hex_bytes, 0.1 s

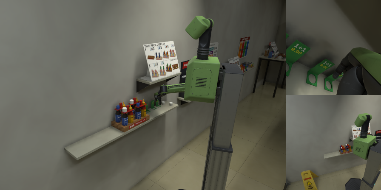R 155 752 1790, 15 95 28, -45 -18 87, 32, tips 15 14 124, 15 79 125, 6 44 74, -10 40 66. Base. Camera 844, 1 36 93, 100 -2 0

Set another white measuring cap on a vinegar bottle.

76988188180E81D8E2A9D800800800800800800800800800800800800800800800
